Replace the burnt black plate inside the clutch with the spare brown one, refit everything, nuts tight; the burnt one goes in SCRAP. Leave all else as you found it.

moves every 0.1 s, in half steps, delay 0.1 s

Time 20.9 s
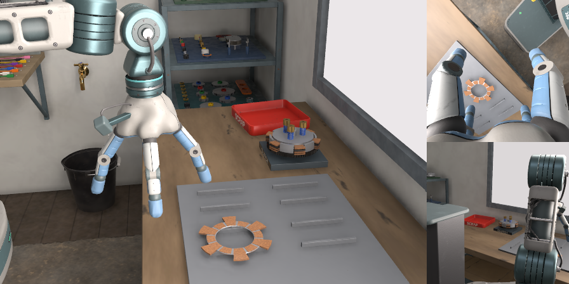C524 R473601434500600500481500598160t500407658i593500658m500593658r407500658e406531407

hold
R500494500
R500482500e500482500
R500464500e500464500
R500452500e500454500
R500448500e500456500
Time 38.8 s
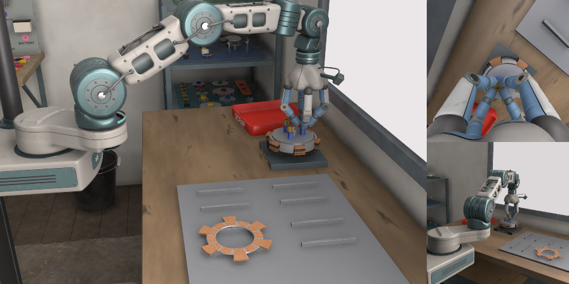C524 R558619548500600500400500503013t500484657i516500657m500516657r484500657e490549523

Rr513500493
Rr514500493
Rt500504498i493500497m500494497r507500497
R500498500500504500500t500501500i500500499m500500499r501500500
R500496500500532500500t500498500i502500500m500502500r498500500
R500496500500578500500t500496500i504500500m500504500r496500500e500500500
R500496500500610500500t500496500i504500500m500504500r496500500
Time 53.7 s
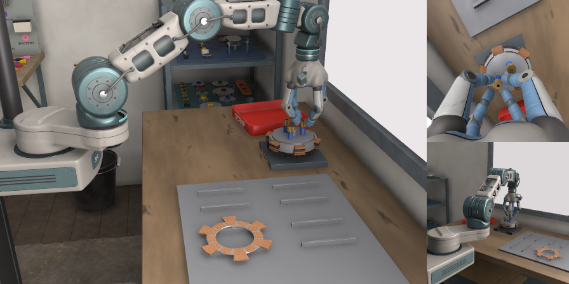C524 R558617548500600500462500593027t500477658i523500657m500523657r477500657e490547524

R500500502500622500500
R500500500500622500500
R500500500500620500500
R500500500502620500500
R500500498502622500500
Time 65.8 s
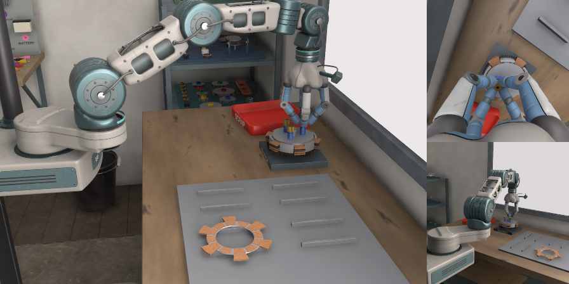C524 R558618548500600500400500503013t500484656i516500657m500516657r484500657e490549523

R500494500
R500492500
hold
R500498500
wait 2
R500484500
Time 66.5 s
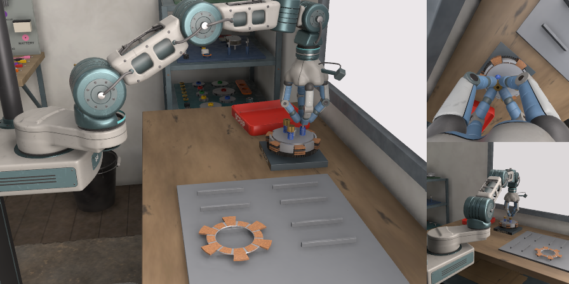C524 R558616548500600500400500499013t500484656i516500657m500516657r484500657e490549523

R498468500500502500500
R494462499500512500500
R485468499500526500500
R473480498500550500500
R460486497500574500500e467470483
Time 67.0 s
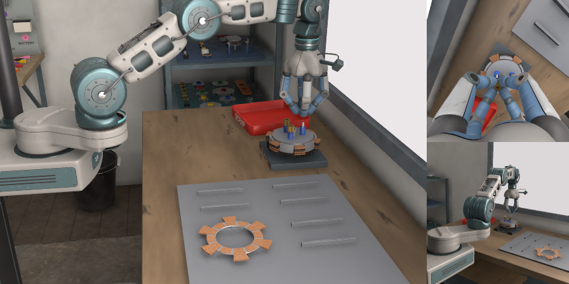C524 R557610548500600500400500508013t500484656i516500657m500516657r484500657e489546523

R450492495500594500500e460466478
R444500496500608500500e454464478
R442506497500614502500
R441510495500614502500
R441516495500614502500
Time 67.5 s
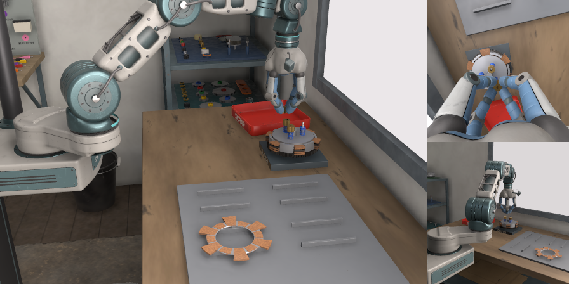C524 R543609548501600500442501581013t500484656i516500657m500516657r484500657e478536518

R440522497500614502500
R440528497500614500500
R441534495500616500500
R441538495502616502500e469488482
R444542496502612502500e472492484
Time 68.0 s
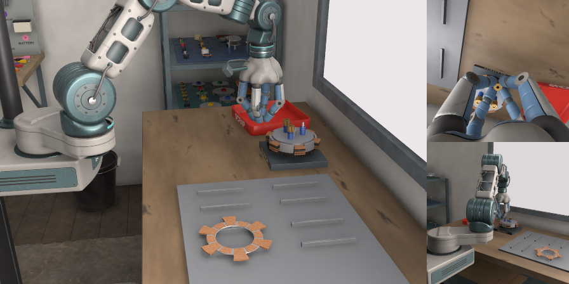C524 R528615546501600499542500591013t500484656i516500657m500516657r484500657e467528514

R448544496500602500500e475494491
R454546498500588500500
R467548497500564502500
R481546498500540502500
R491544498500518500500
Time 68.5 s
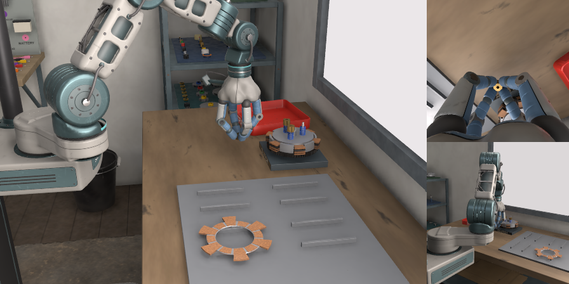C524 R515628546500600500596500528013t500484656i516500657m500516657r484500657e462527512

R498542498502506500500
R500540500
R502534500
R500528500
R500520500
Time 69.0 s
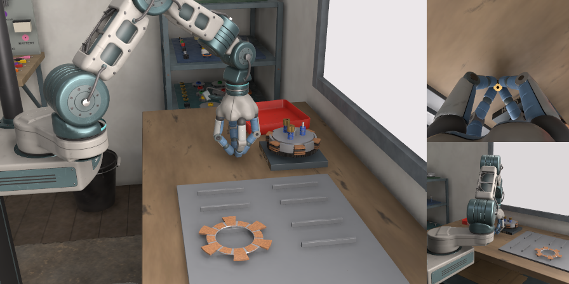C524 R514639546500600500598500520013t500484656i516500657m500516657r484500657e465531514

R500512500
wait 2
Rt500505498i491500496m500491496r510500495
Rt500499500i499500500m500499500r499500500
Rt500498500i502500500m500502500r498500500
Rt500496500i504500500m500504500r496500500
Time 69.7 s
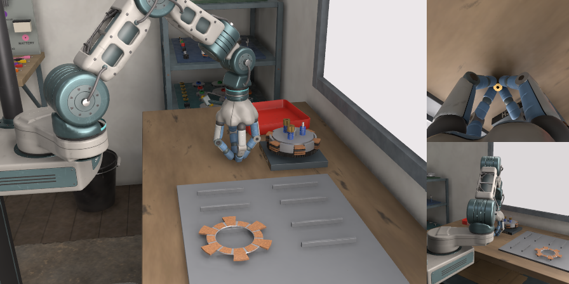C524 R514641546500600500598500520016t500482657i517500658m500517657r482500658e466532515

Rt500493500i508500500m500507500r493500500
Ri508500500m500507500r492500500
Ri508500500r492500500
Rt500499501i506500500m500502500r494500500
R500492500r495500500
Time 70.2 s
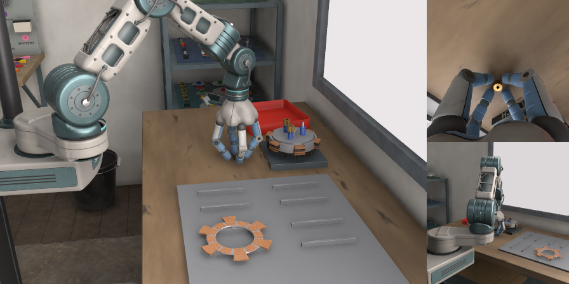C524 R514642546500600500598500520030t500475657i526500657m500525657r474500657e466532515

R500478500i501500500r497500500
R500464500i498500500r501500500
R500454500i497500500r503500500
R502448500500506500500r504500500
R506448501500518500500
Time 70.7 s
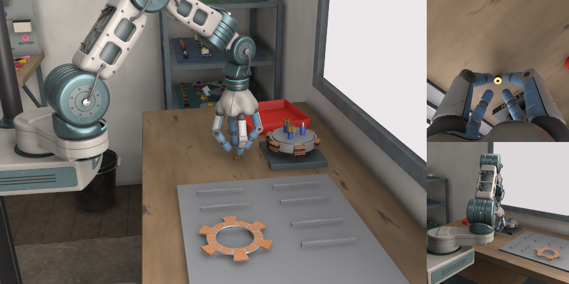C524 R514633545500600500598500520030t500475658i526500657m500525657r473500657e463529513

R516452498498538500500
R528454498498562500500
R536458496500586500500
R542460497500602500500e515504501
R546464496500612500500e521510503
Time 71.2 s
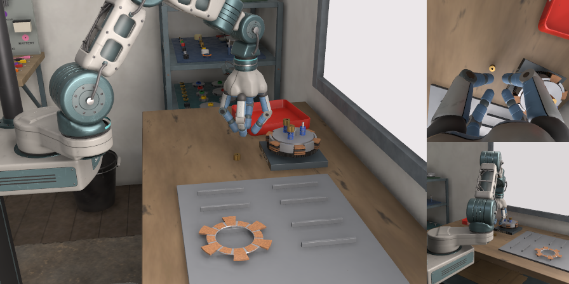C524 R520621545500600500594500466030t500475658i525500657m500525657r475500657e463526512

R548466495500614500500
R548470495500614500500
R546476496500614500500
R546480496500614500500
R548484495500614498500
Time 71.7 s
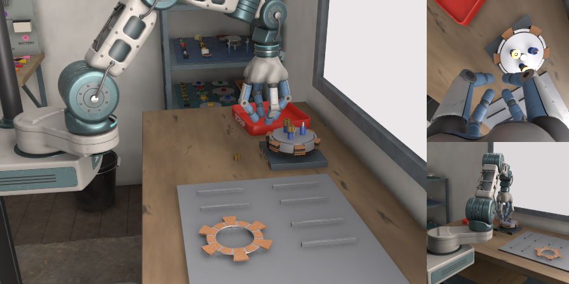C524 R533613543499600500517500402030t500475658i525500657m500525657r475500657e469528514

R548492495500614498500
R546496496500614498500e531520511
R544498494500608500500
R540500495500596500500
R530502497500574498500
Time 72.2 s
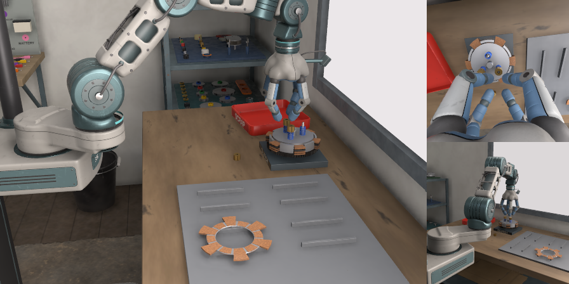C524 R545611542499600500425500434030t500475658i525500657m500525657r475500657e478532517

R520502499500548498500e509492523
R512500497500528498500e502478536
R505500503500512500500e498482529
R498500502
hold
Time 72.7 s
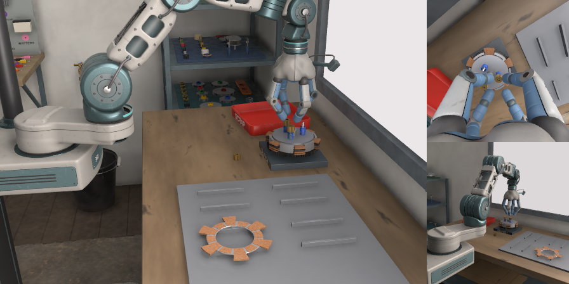C524 R549611542500600500408500462030t500475658i525500657m500525657r475500657e481531524

hold
hold
hold
hold
hold
hold
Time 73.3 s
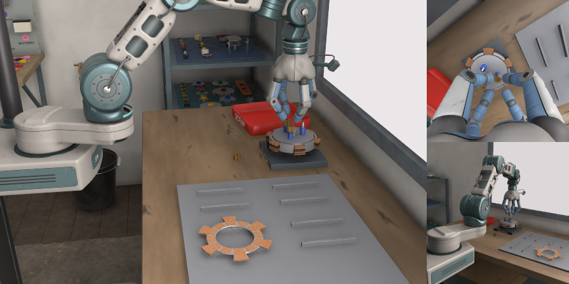C524 R549611542500600500408500462030t500475658i525500657m500525657r475500657e481530524

R500512500500502500500t500503499i497500499m500497499r503500499
R500524500t500507498i491500497m500491497r508500497
R500530500t500503499i496500499m500497499r503500499
R500530500t500506498i491500497m500492497r508500497
R500524500t500497501i503500502m500503502r497500502
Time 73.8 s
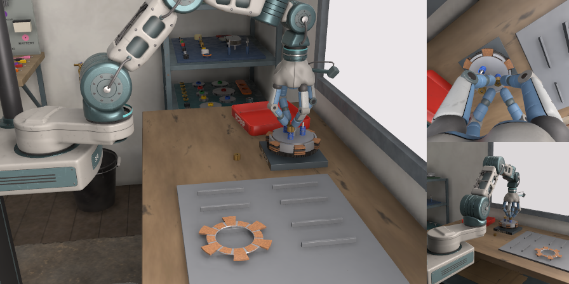C524 R549616542500600500407500462021t500480656i520500656m500520656r480500655e482531524

R500518500m500504502
hold
hold
hold
R500500498500496500500t500504500i495500500m500496500r504500500
R500500498500494500500
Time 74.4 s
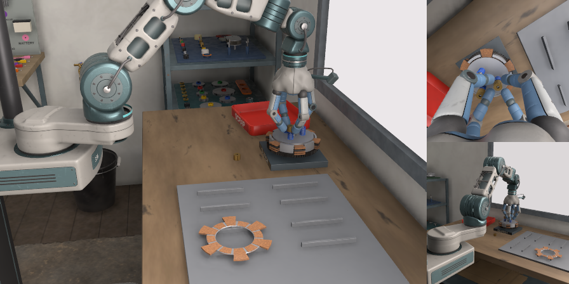C524 R549619542500600500407500462026t500477657i522500658m500523657r477500657e483532524

R500500500500492500500t500505500i495500500m500495500r505500500
R500500500500492500500t500505500i495500500m500495500r505500500
R500500500500490500500t500505500i495500500m500495500r505500500
R500500500500480500500t500501499i498500499m500499499r501500499
R500500500500444500500t500505497i492500496m500493496r508500496
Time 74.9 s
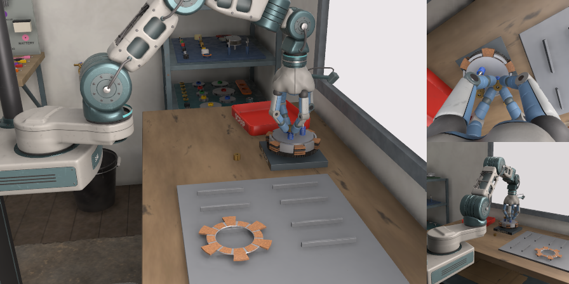C524 R549619542500600500410500456016t500483658i517500658m500518658r482500658e483532524

R500502500500404500500t500509494i485500491m500486492r515500491
R500500500500384500500t500512494i481500489m500482490r519500490
R500498500500380500500m500483491
R500498500500380500500
R500498498500380500500
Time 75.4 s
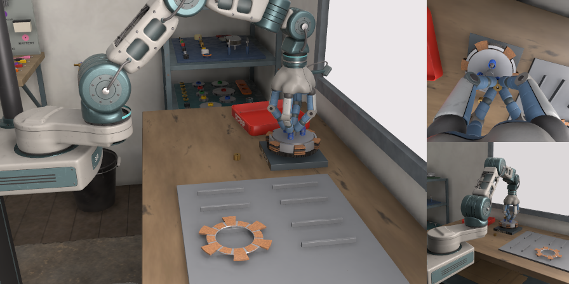C524 R549619542500600500471500404013t500484657i515500657m500516657r483500657e483533523

R500498498500380500500
R500498498500382500500
R500498498500382500500e499510488
R500498498500380500500
R500498498500380500500
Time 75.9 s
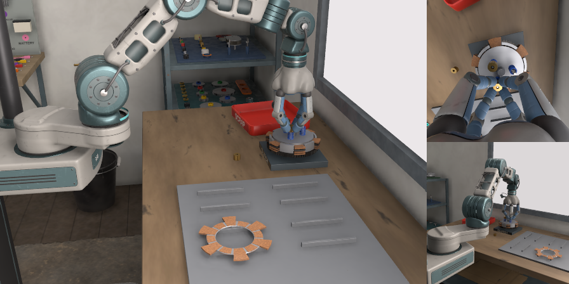C524 R549619542500600500572500431013t500484657i516500657m500516657r483500657e483534521

R500498498500380500500
R500498498500380500500
R502498498500382500500
R502498498500382500500
R502498498498380500500e501512494
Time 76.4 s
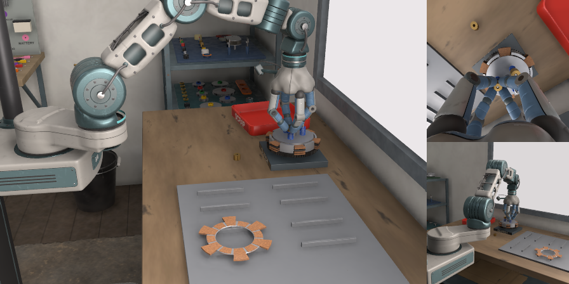C524 R549619542500600500594500534013t500484657i516500657m500516657r484500657e483536519

R502498500498380500500
R502498498500382500500
R502498500500382500500
R502498500500380500500
R502498500500380500500
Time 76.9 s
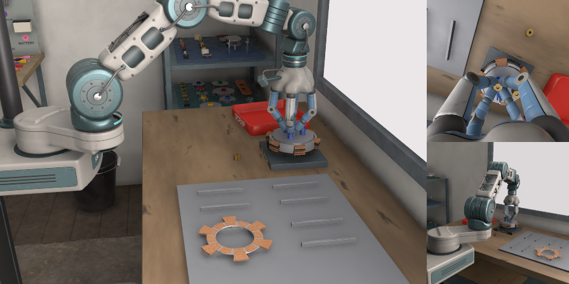C524 R549619542500600500513500599013t500484657i516500657m500516657r484500657e483538518

R502498500500380498500e499512494
R500498500500380498500
R500498500500388500500
R502498500500430500500
R500498500500474500500
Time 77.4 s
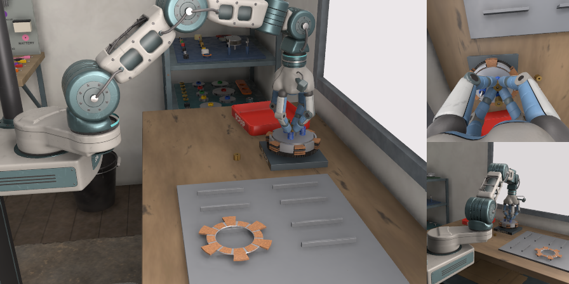C524 R549619542500600500419500558013t500484657i516500657m500516657r483500657e483540517

hold
hold
R500498500500504500500t500507496i487500493m500487494r514500493
R500496500500514500500t500503499i495500498m500496498r505500498
R500496500500554500500t500499500i501500500m500501500r499500500
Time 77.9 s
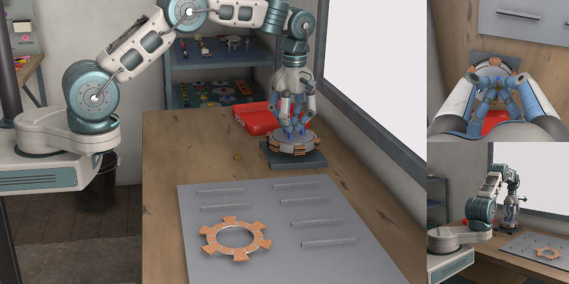C524 R549619542500600500413500549013t500484657i516500657m500516657r483500657e483540517

R500494500500596500500t500497500i503500500m500503500r497500500
R500494500500618500500t500496500i504500500m500504500r496500500
R500496500500622500500i503500499
R500498500500622500500t500498500i504500500r497500500e498498500
R500500500500622500500t500498500
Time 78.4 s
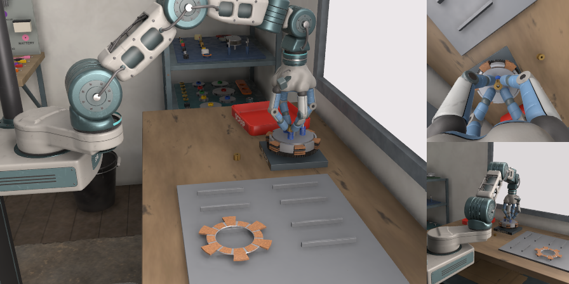C524 R549618542500600500476500597022t500480657i520500657m500521657r479500658e483538517

R500498498500620500500m500501500
R500500500500620500500m500501500r499500500
R500500500500622500500t500499500m500501500
R500500500500622500500m500501500
R500500500500620500500
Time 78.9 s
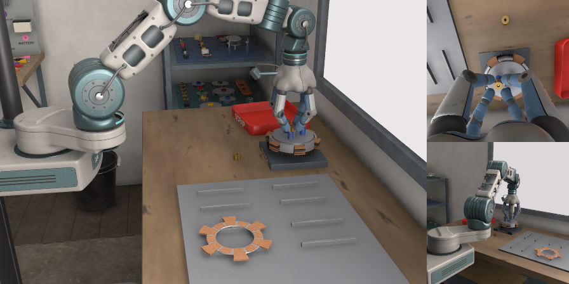C524 R549618542500600500577500564025t500478657i523500658m500522657r477500658e482537519

R500500500500620500500e500498502
R500500500502622500500
R500500500502622500500
R498500502500620500500
R500500500500620500500
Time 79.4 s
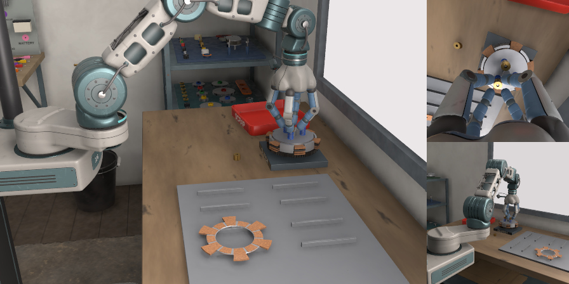C524 R549618542500600500591500459026t500477657i523500658m500523657r477500658e482535520

R500498498500622500500
R500498498500622500500e498496502
R500500502500620500500
R500500500500622500500
R500502500500622500500
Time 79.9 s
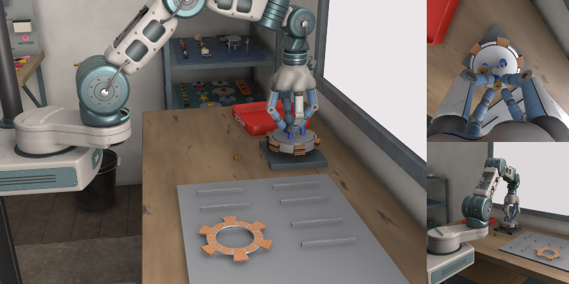C524 R549618542500600500503500400026t500477657i523500658m500523657r477500658e482533522

R500504500500620500500
R500504500500620500500
R500504500500614500500
R500502500500572500500
R500500500500526498500
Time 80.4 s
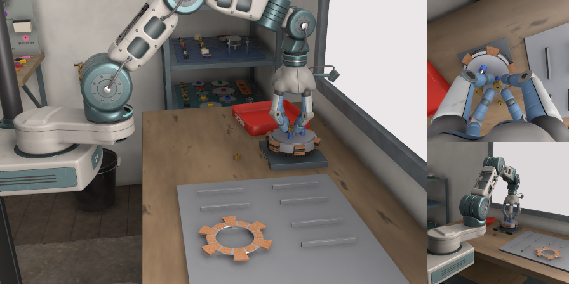C524 R549619542500600500412500452026t500477657i523500658m500523657r477500658e482532525

hold
hold
R500500500500496502500t500505500i495500500m500495500r505500500
R500500498500494502500t500509500
R500500498500492500500t500504500i495500500r505500500
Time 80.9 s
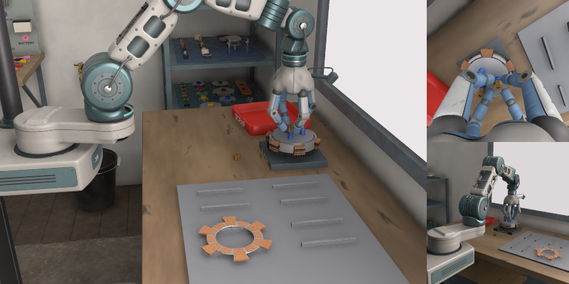C524 R549619542500600500408500462025t500478657i522500658m500522657r478500658e482531525

R500500500500490498500t500504500i494500500m500495500r505500500
R500500500500490500500t500499500m500495500r501500500
R500500500500482500500t500502499i497500498m500497498r504500498e503506493
R500502500500444500500t500506497i491500495m500492495r510500495
R500500500500404500500t500509496i487500493m500488493r514500493
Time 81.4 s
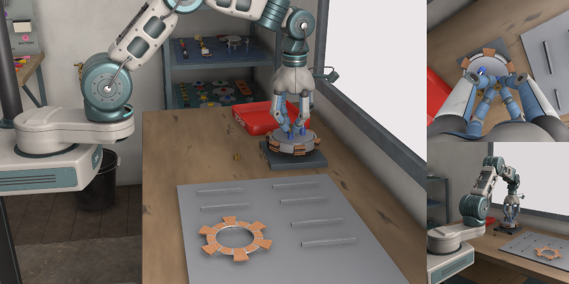C524 R549619542500600500412500452016t500482658i517500658m500517658r482500658e482532524

R500500500500384500500t500509496i487500493m500488494r514500493
R500500500500380500500t500510495i485500492m500486493r515500492
R500498500500380500500t500510495i484500491m500484492r517500491
R500498498500380500500t500511494i483500490m500484491r518500490
R500498498500380500500
